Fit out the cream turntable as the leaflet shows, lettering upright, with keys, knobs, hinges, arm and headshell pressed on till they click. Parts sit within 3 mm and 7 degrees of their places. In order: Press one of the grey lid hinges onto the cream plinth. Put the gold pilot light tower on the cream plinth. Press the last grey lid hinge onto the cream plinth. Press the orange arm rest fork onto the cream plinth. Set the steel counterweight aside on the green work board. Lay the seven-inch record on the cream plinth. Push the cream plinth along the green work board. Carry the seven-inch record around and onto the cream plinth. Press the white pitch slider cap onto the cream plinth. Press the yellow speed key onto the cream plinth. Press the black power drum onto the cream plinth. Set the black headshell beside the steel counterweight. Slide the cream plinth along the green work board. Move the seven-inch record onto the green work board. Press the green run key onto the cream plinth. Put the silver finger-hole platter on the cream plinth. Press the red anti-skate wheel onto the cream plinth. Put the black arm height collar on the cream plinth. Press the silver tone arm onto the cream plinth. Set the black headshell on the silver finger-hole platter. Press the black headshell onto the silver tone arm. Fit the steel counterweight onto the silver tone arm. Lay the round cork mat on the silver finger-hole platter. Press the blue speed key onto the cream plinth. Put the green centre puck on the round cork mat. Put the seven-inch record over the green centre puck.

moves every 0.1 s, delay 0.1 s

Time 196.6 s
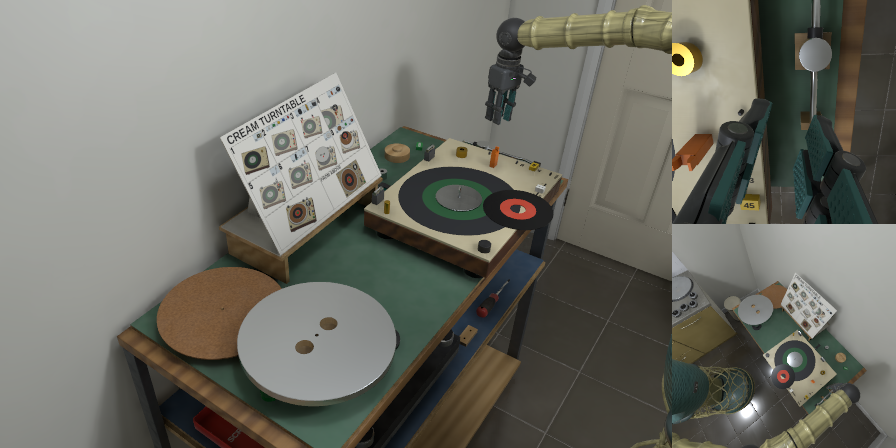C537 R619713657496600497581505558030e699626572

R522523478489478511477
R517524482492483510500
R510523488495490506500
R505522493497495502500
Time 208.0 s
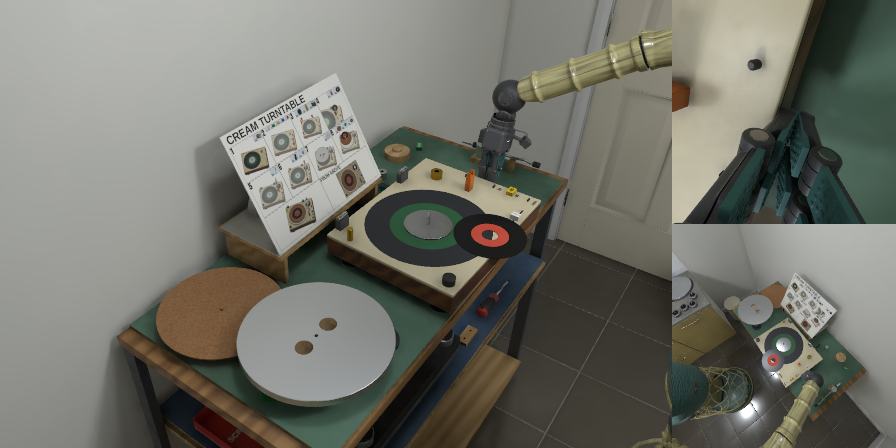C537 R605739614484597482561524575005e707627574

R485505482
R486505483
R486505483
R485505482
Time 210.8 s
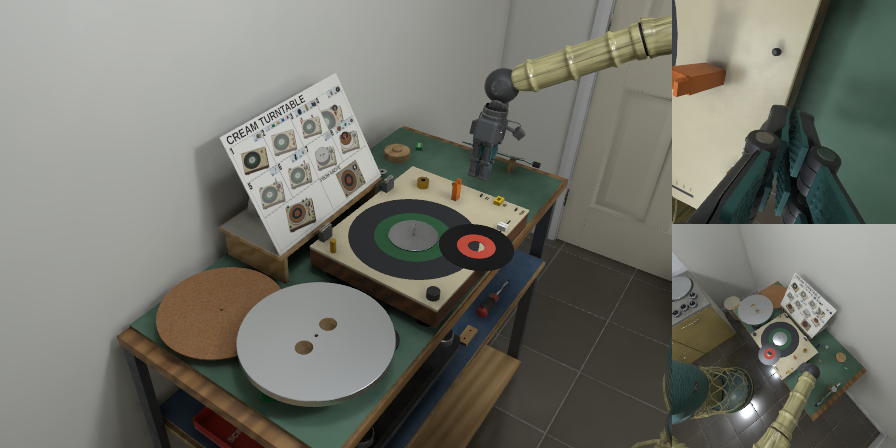C537 R596724604483596480560526576004e705619572

R499468500
R498479499
R498490499
hold
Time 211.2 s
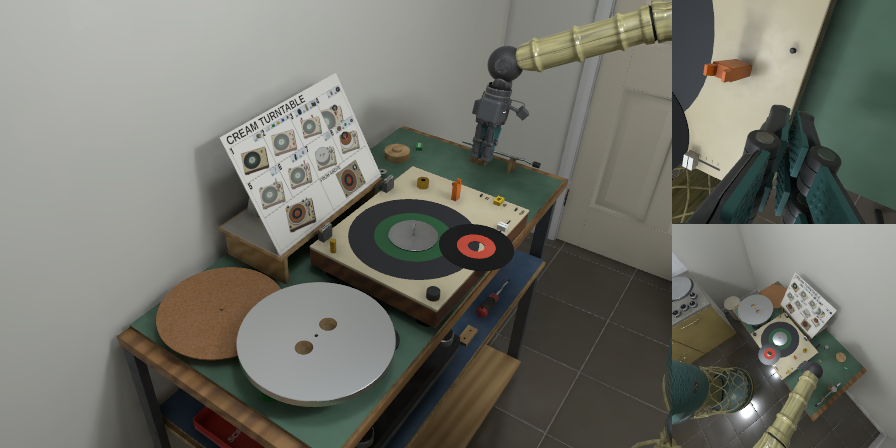C537 R596712604483596480560526575004e708612570

R500500500
hold
B500500501
B497500507
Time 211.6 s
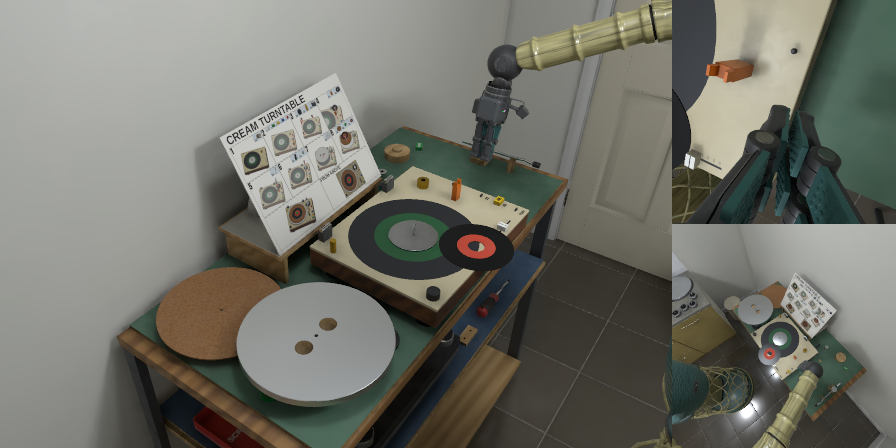C537 R596712604483596480560526575004e708612569

B490500519
R499499498 B484500534
R498498496 B478499547
B473499558
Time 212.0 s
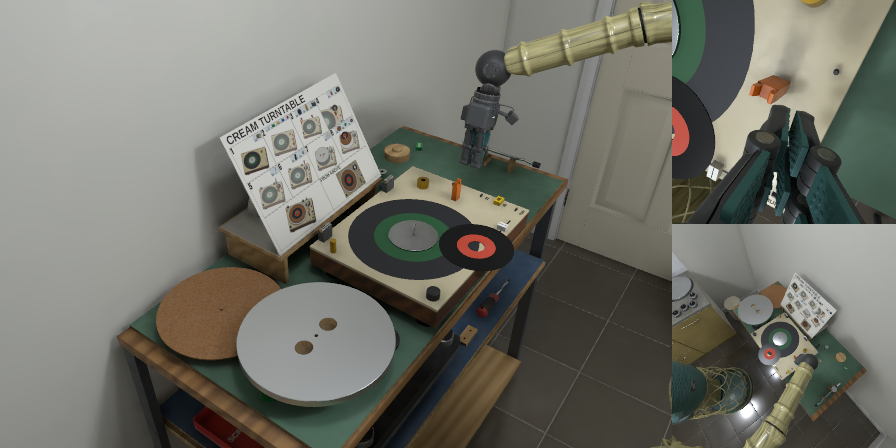C537 R585712592484596478555527579004e701612567

R498500498 B468498565
B466498571
R500499498 B464498574
B464498574
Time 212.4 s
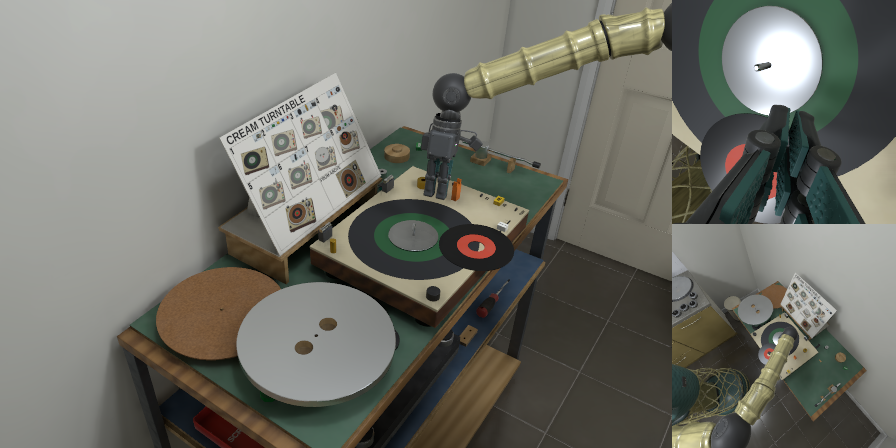C537 R557712555489596476538527589004e677612555

B466498571
B468498565
B472498557
R501500501 B477499546
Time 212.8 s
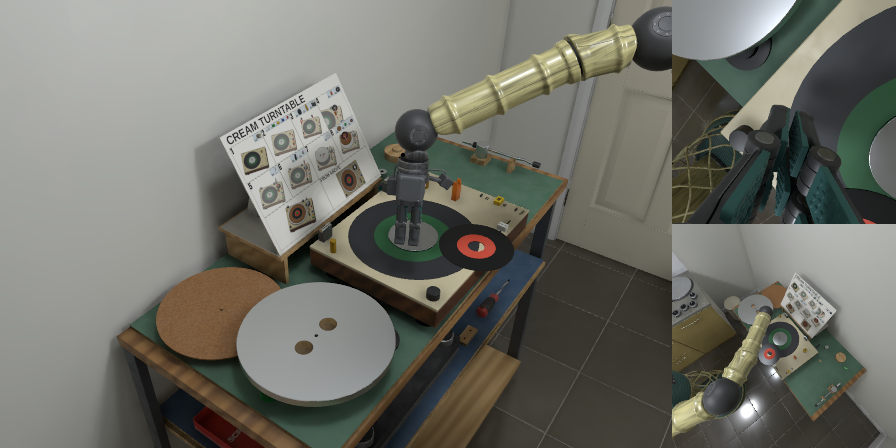C537 R536712508495597474516526595004e650612532

B483499533
R501501503 B490499520
hold
R500500503
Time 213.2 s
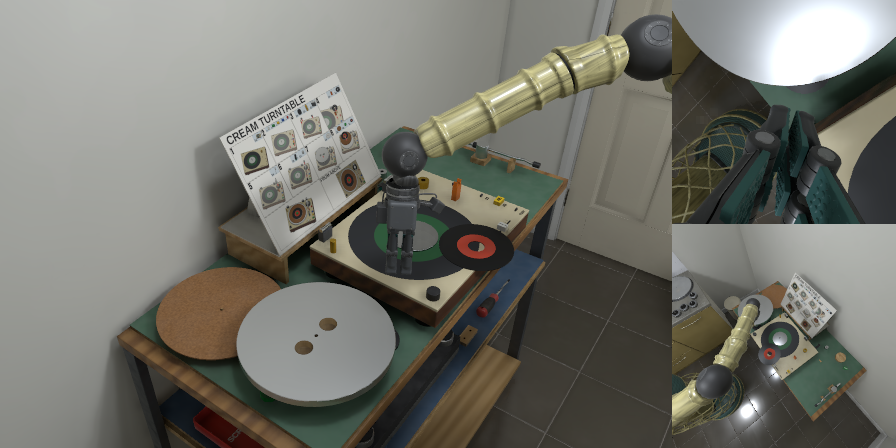C537 R532712493497597474510526596004e644612525

hold
hold
hold
hold
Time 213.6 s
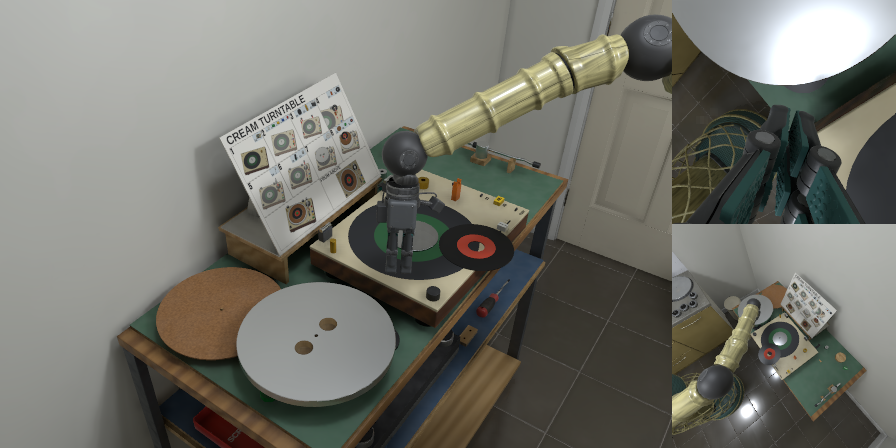C537 R532712494497596474510526596004e645612525

hold
hold
hold
R508502501496504504500 B500500500
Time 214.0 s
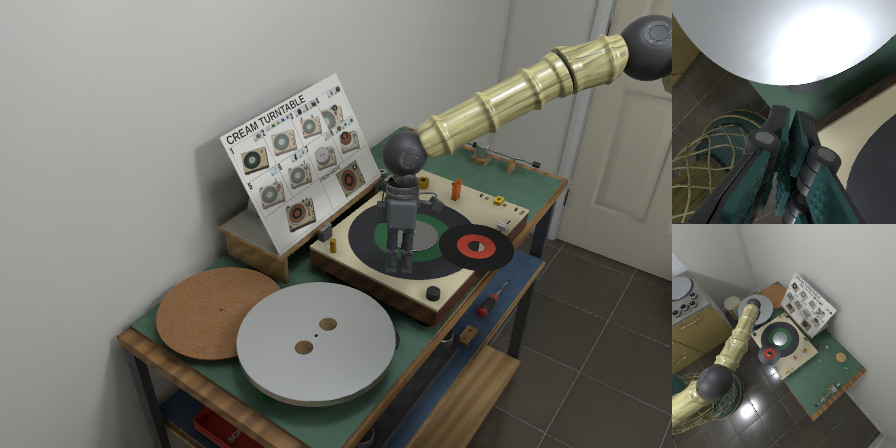C537 R532712494497596474510526596004e645612525

R516504503491508509540
R525506506486514514500e546494535
R529506507482518516500e555496539
R531506506480522517500e563511546
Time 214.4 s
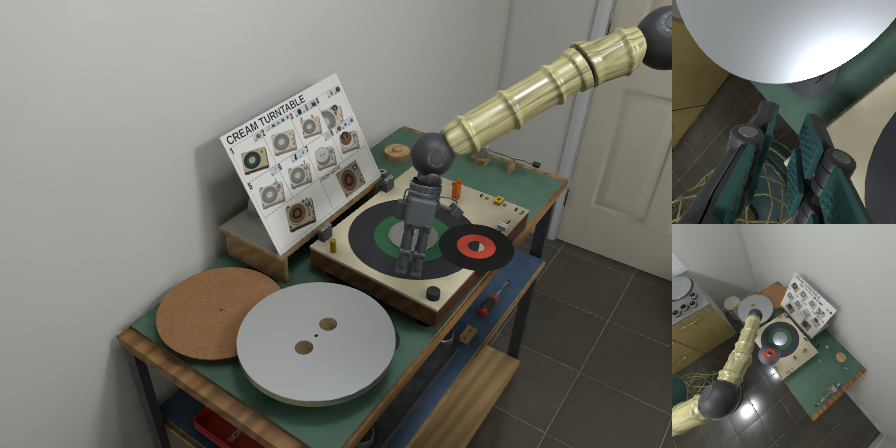C537 R539714496478590462519542589032e656611535

R531507506478525516500e568526549
R532508508476527516500e569537547
R534508509475531515500e572543543
R536508509474535514500
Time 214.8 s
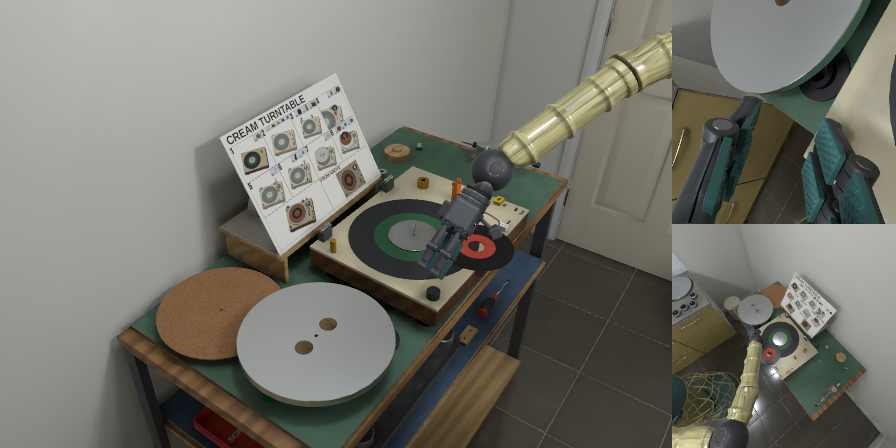C537 R552717499442566452534573560044e684619553

R539508509475537513500
R540509511478537510500
R541511511483536508500e543535513
R541512511488535506500
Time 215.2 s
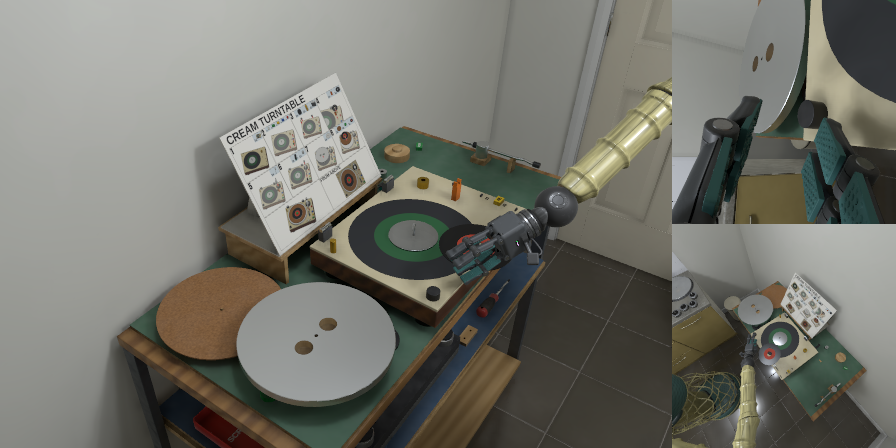C537 R571721504410538480538592506044e714639566

R539511511493534506500e518529506
R536510510497533506500e504530504
R535510510501532506500e492531502
R534509510503531506500
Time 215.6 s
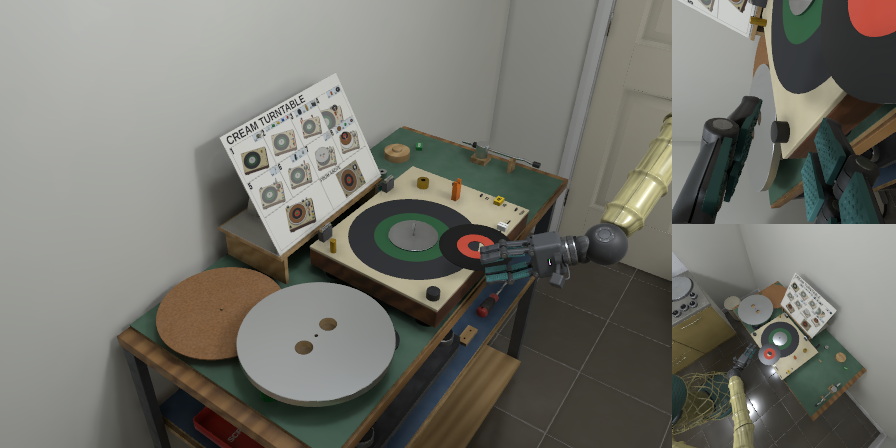C537 R586725508407531518529595486044e719648568

R534509510505530507500
R534509509507524506500
R533509508509517504500
R526506506508510503500
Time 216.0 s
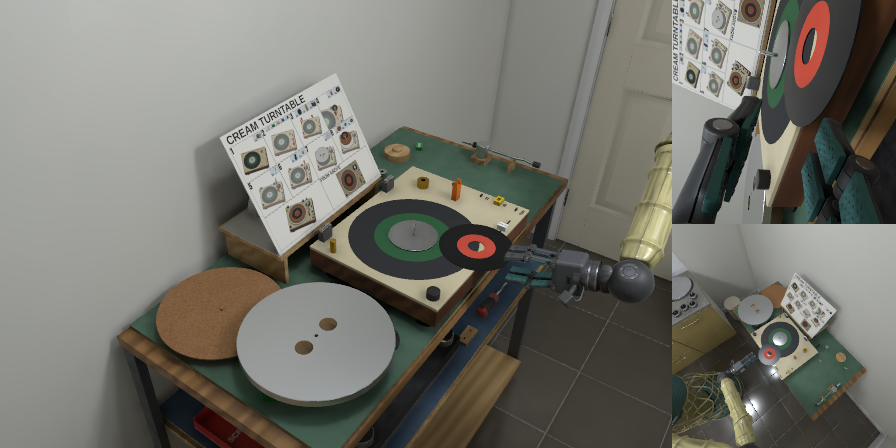C537 R601729512418521553515598485044e712660568

R516504503505506502500
R507502501
R501501500501501500500
hold
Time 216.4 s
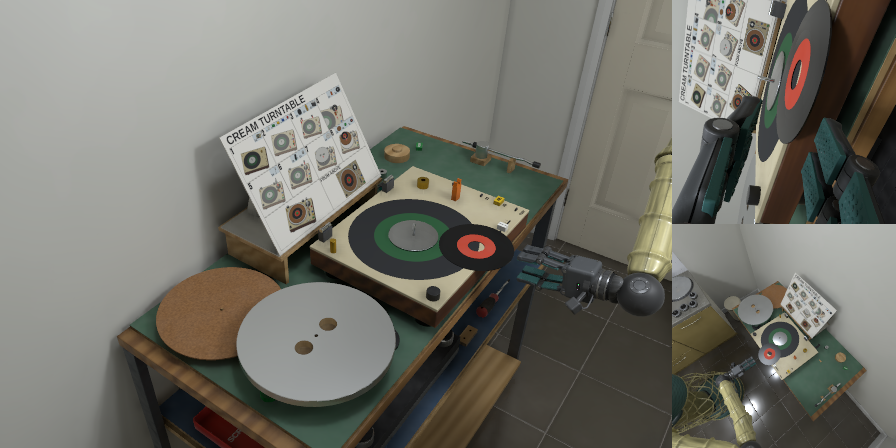C537 R607731514422516560512599490044e711665568

R500499499
hold
hold
R494505502
R488509506
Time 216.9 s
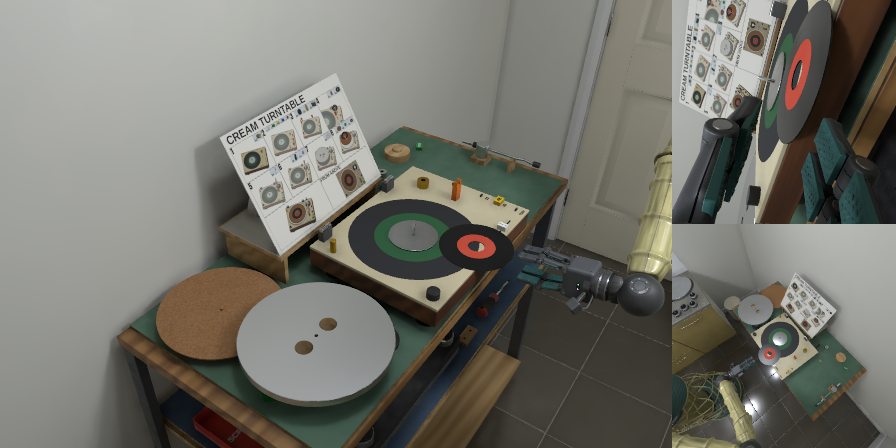C537 R607731514422515560512599491044e710665567

R483507510
R482503511
R483501511e500499501
R486501510
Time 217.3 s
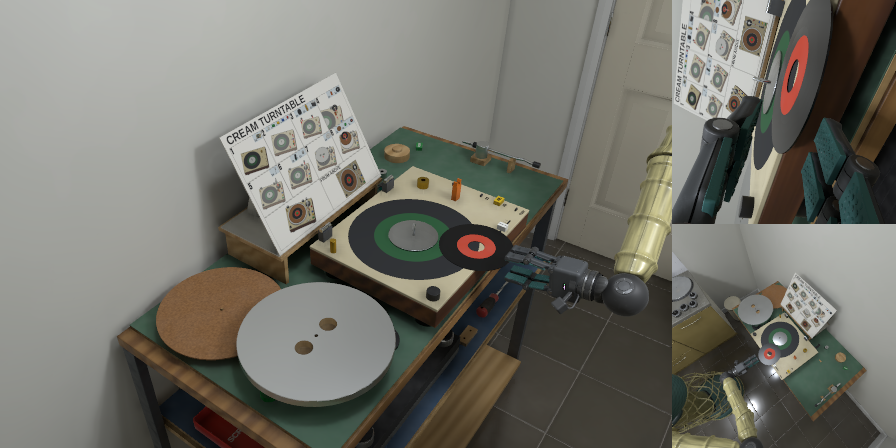C537 R600734518422515561512599491044e707665567

R492501507
R497500502
hold
R500499499
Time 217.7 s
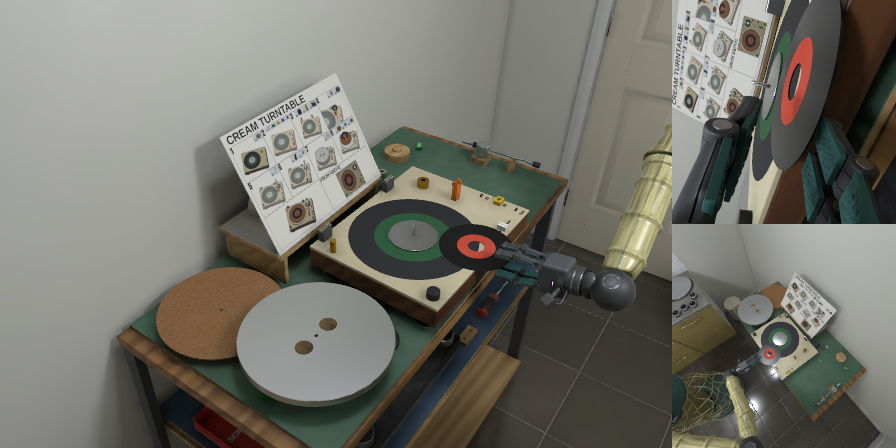C537 R597734521422515561512599491044e707665567

R500499499500500500460
R500500500500500500460
R500500500500500500460
R500500500500500500468
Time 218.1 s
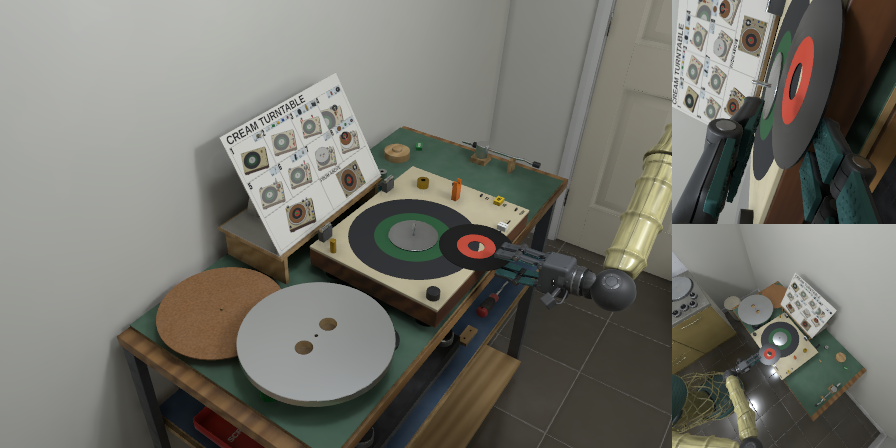C537 R597734521422515560512599491032e707665567

hold
R500500499
R500498500
R502486502
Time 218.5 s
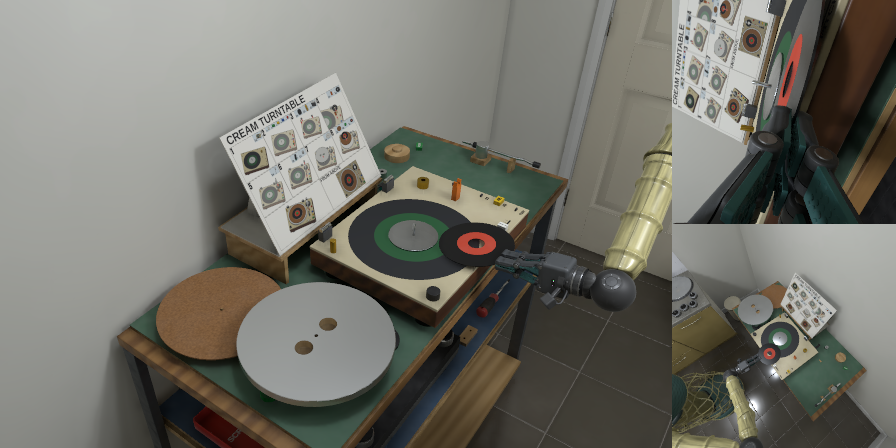C537 R597734521422515560512599491001e707665567

R505476507
R516480522500500501500
R527491536
R533498545
